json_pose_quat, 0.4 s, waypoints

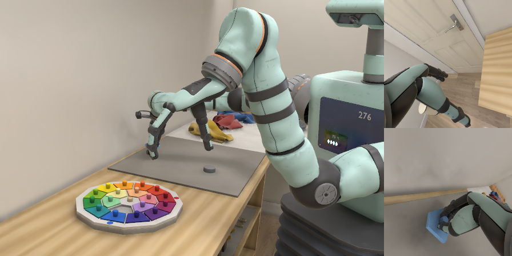R 235 -790 69, 0 0 -100, -37 -93 0, 7, tips 13 28 104, 20 48 105, 5 47 105. L 575 53 326, 0 0 -100, -100 0 0, 81, tips 13 10 103, 18 -89 104, 3 -89 105. Base. Camera 859 560 504, -49 -84 -24, -87 49 8
{"right": {"position": [0.235, -0.790, 0.069], "rotation": [0.001, -0.982, 0.186, -0.001], "gripper": 0.007, "thumb": [0.013, 0.028, 0.104], "index": [0.020, 0.048, 0.105], "middle": [0.005, 0.047, 0.105]}, "left": {"position": [0.575, 0.053, 0.326], "rotation": [0.000, 0.707, -0.707, -0.002], "gripper": 0.081, "thumb": [0.013, 0.010, 0.103], "index": [0.018, -0.089, 0.104], "middle": [0.003, -0.089, 0.105]}, "base": [0.000, 0.000, 0.000]}

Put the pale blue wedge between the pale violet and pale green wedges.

{"right": {"position": [0.278, -0.760, 0.084], "rotation": [0.001, -0.998, -0.056, 0.001], "gripper": 0.000, "thumb": [0.013, 0.040, 0.101], "index": [0.019, 0.042, 0.103], "middle": [0.005, 0.041, 0.103]}}
